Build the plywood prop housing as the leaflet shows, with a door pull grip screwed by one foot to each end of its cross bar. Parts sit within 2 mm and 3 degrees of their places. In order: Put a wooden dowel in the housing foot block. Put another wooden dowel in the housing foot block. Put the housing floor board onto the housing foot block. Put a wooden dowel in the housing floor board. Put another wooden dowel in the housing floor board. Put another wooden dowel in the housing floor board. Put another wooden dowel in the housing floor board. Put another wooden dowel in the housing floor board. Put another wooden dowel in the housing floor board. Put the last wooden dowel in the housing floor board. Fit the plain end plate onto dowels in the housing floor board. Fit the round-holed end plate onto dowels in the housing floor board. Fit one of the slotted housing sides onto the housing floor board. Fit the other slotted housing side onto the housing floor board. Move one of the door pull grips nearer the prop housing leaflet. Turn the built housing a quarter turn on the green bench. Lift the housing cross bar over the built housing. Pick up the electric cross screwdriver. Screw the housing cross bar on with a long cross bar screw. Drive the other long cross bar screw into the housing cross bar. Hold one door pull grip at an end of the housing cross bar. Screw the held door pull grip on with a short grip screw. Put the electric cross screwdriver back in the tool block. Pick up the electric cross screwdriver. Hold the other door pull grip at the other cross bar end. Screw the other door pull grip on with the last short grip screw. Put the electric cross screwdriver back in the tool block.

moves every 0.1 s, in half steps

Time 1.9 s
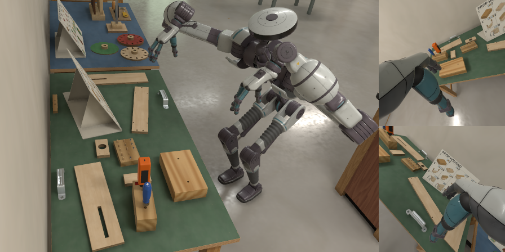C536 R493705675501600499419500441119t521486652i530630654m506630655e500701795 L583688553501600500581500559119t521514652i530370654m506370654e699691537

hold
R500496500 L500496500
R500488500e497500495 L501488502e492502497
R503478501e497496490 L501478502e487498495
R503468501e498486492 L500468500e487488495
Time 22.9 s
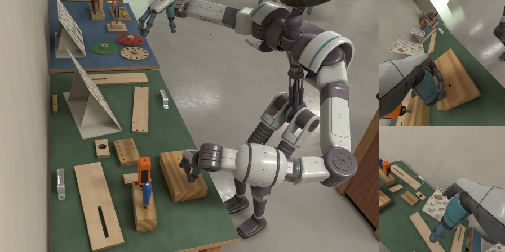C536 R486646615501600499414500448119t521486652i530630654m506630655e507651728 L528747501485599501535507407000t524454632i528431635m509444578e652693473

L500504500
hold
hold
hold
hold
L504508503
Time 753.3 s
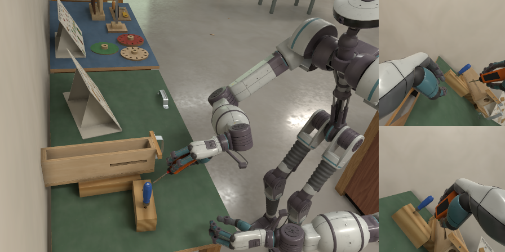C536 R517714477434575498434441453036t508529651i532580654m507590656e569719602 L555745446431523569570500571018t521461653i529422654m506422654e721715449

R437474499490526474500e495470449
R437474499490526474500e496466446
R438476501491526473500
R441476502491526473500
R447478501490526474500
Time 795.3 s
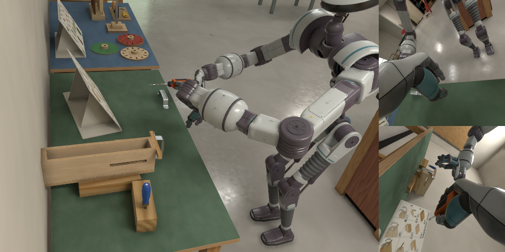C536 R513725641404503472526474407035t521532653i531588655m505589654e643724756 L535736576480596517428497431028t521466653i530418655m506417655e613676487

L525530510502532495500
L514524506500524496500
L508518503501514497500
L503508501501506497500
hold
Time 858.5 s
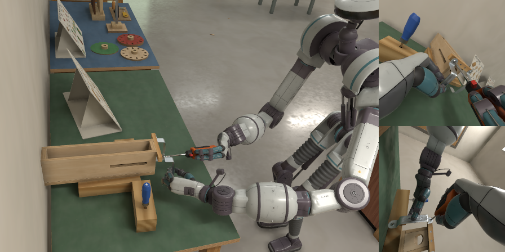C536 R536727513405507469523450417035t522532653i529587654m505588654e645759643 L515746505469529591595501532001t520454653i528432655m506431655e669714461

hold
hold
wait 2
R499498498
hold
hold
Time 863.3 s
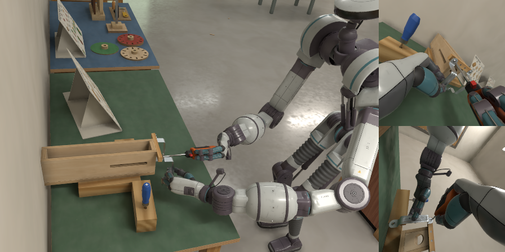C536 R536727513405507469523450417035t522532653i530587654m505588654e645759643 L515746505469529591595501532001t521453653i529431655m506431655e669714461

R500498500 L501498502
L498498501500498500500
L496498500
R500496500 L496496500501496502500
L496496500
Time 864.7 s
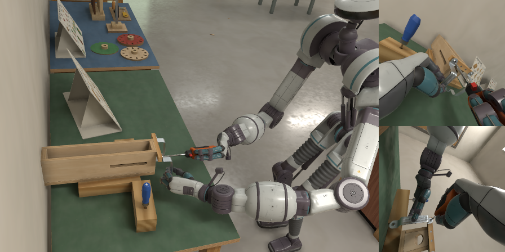C536 R536727512405507469523450417035t522532653i530587654m505588654e645759643 L513745505467529590594501534001t521453653i529431655m506431655e668714461

R493500499
R491500500
hold
R493498499
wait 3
R488500497
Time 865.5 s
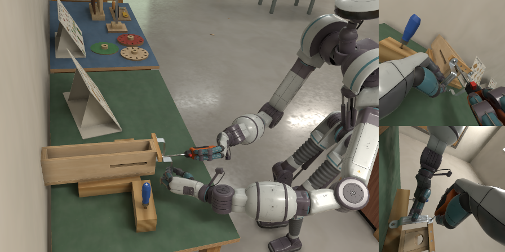C536 R536727512405507469524450417035t522532653i530587654m505588654e644758643 L513745505467529590594501534001t521453653i529431655m506431655e668714461

R481500498
R479498499
R478498500
R475500499
R475500499
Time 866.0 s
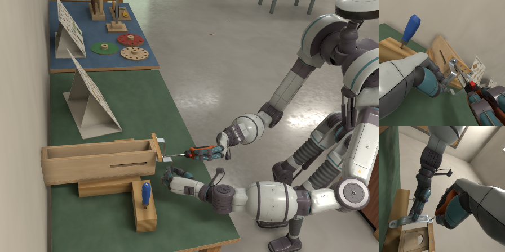C536 R535727512405507469524450417035t522532653i530587654m505588654e644758643 L514745505467529590594501534001t521453653i529431655m506432655e668714461

R473500500
hold
R472500498
R472500498497502499500
hold
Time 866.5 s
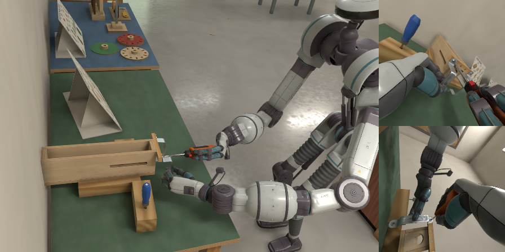C536 R535727512405507468524450417035t521532653i530587654m505588654e643758643 L514745505467529590594501534001t521453653i529431655m506432655e668714461

R472500498
hold
R472500498
hold
R472500498
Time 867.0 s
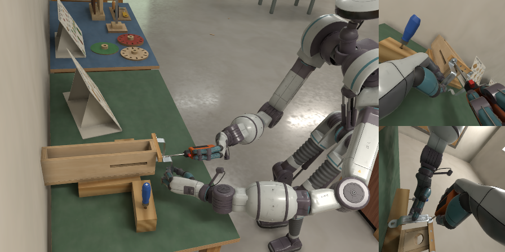C536 R534727512405507469524450417035t520532653i530587654m506588654e643758642 L514745505467529590594501534001t521453653i529431655m506432655e668714461

hold
R472500498
R472500498496502497500
hold
R471500499
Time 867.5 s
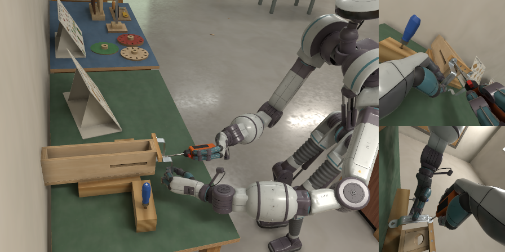C536 R534727512405508468524450417035t514532652i530585654m506590654e643758643 L514745505467529590594501534001t521453653i529431655m506432655e668714461

hold
hold
Rt512538487m500485496
R471500499495502498500
hold
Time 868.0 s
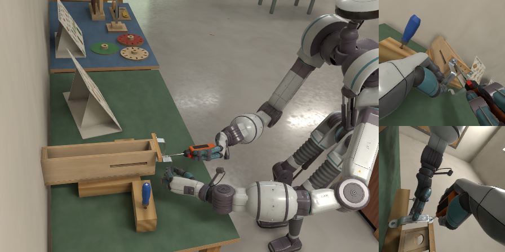C536 R534727512406508468524450417035t512532651i531585654m507591654e642758643 L514745505467529590594501534001t521453653i529431655m506432655e668714461

hold
hold
hold
hold
hold
hold
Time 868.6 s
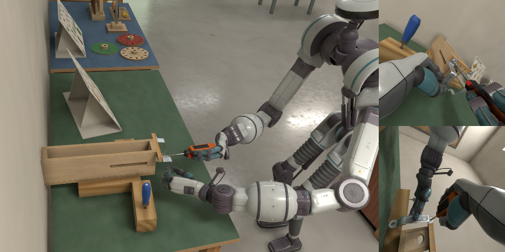C536 R534727512406508468524450417035t510532651i531584654m507592654e642758643 L514745505467529590594501534001t521453653i529431655m506432655e668714461

R469500500
R469500500495502498500
R471500499 Lt502479492m500508495
hold
hold
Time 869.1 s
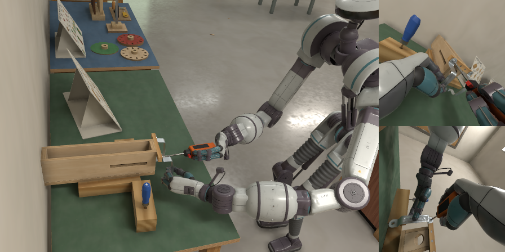C536 R534727512406507468524450417035t509532651i531583654m508592654e642758643 L514745505467529590594502534001t521454653i529431655m505432654e668714461

Li500518493m501507497
R483498502
R506498508
R522498509
R529498510t511538487 Li498516493
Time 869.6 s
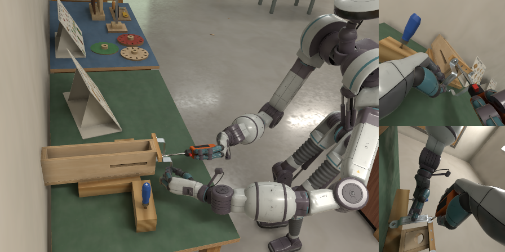C536 R536727514405508468523448418036t518531652i530586654m506589654e645759643 L513746505467529590594501534001t522454653i531432655m505432655e668714461

R531496509t506539487i499476492m500488497
R530494508t504539486
R522498505
Rt503539486
Li500517493m501509496
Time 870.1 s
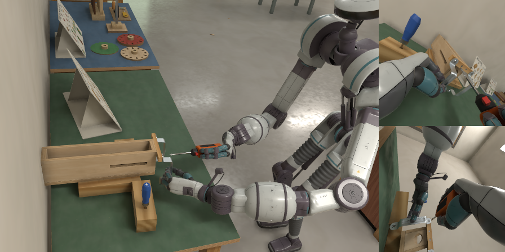C536 R541727515405508469523448418036t516531652i530585654m506589654e651761645 L513746505467529590594501534002t521454653i530432655m505431655e668715461

Rt503539487
hold
Rt502538486
hold
hold
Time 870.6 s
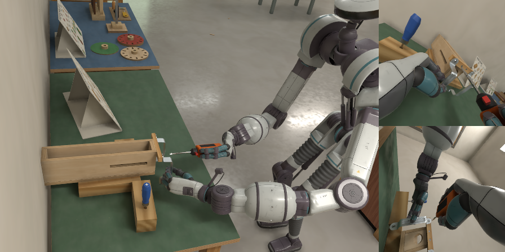C536 R541727515405508469523448418035t513532652i530585654m506590654e651761644 L513746505467529590594501534002t522454653i531432655m506431655e668715461

L500498500
Rt503538487i500476492 L497500499
hold
L500498500
hold
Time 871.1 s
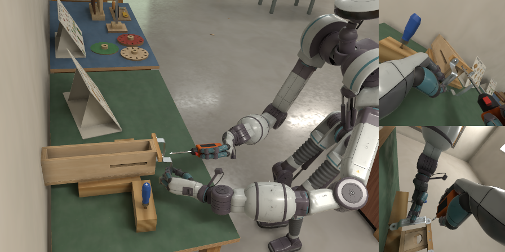C536 R542727515405507469523448418035t511532652i530585654m506591654e651761644 L513746505467529590594501534002t522454653i531432655m506431655e668715462

hold
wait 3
Rt504537487m501485496
L500496500
hold
hold
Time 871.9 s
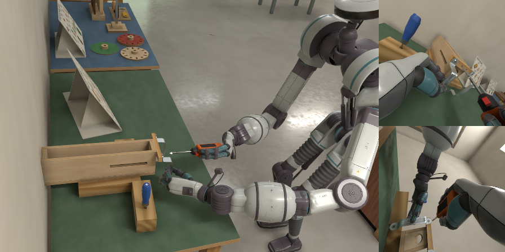C536 R542727515405507469523448418035t509532651i531584654m508591654e651761644 L513746505467529590594501534002t522454653i531432655m506431655e667715461

R494500496 L500498500
R488502493
R484502490501498497500 L497500499
R482504491
R483504493 L497498499
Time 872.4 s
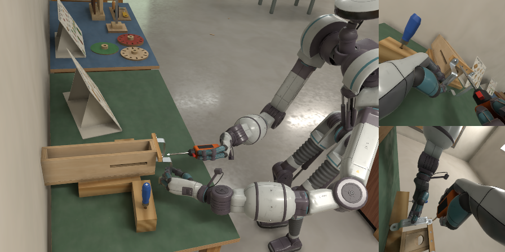C536 R538727513406508468523448418035t509532651i531584654m508591654e648759643 L512746504467529590594501534002t522454653i531432655m506432655e667715462

R490502494 Lt503478492m500509495
hold
L500498500
hold
Lm501508496
R500500500
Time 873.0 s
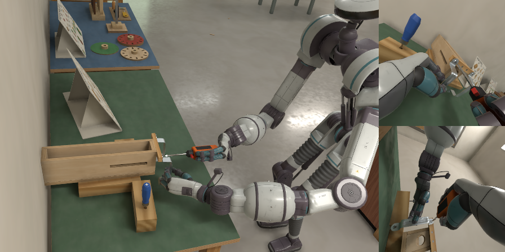C536 R537728512406509468523448418035t509532651i531584654m508591654e647759642 L512746504467529590594502534002t521454653i531433655m505432654e667715462

hold
R500498500
hold
hold
hold
R496500500
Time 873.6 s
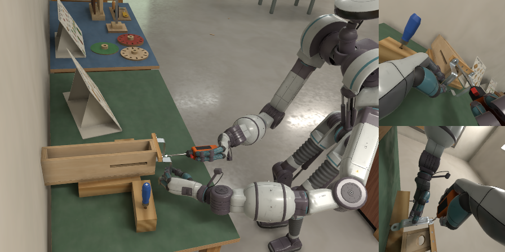C536 R537728512406509468523448418035t509532651i531584654m508591654e647759642 L512746505467529590594502534002t521454653i531433655m505432654e667715462

R491500500499498498500t507536488i499478493m499485496
R492500502500496500500
R497500504500496500500
R500500504500496500500 L497500499
R499498503
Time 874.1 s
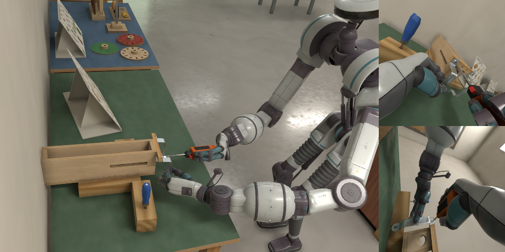C536 R536728512407509465525448419035t509532651i531584654m507591654e643758645 L512746504467529590594502534002t521454653i531433655m505432654e667715462

R499498503500498500500
R500500500
hold
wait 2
R500498500
R497498499
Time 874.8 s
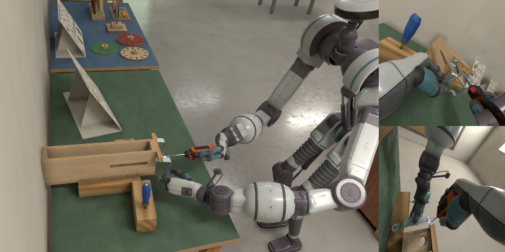C536 R536729512407508465526448419035t509532651i531584654m507591654e642758646 L512746504467529590594502534002t521454653i531433655m505432654e667715462

R496498500
R496498500
R496498500
R495498498
R493500499 Lt504477492
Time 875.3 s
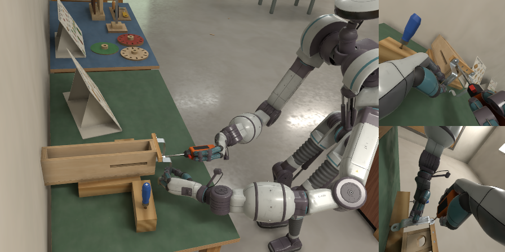C536 R535728512407508464526448419035t509532651i531584654m507591654e642758645 L512746504467529590594502534002t521454653i531433655m505432654e667715462

R493500499
R493500499
hold
hold
R488500499
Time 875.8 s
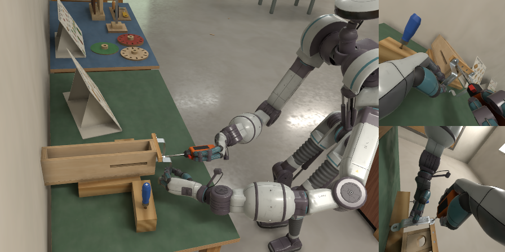C536 R535728512407508465526448419035t508532651i531583654m507592654e641758645 L512746504467529590594502534002t521454653i531433655m505432654e667715462

R483500497
R479500499
R477500498t510536489m499484496
R478500500t519537489
R475500499
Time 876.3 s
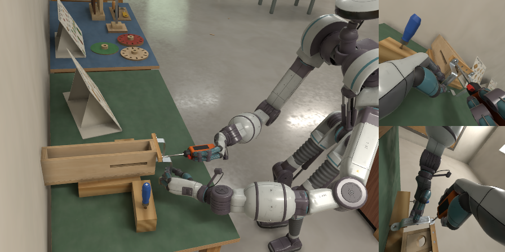C536 R534728512407508464527449419034t505533650i531582654m508592654e640757646 L512746504467529590594502534002t521454653i531433655m505432654e667715462

hold
R472500498496502497500
hold
R471502499
hold
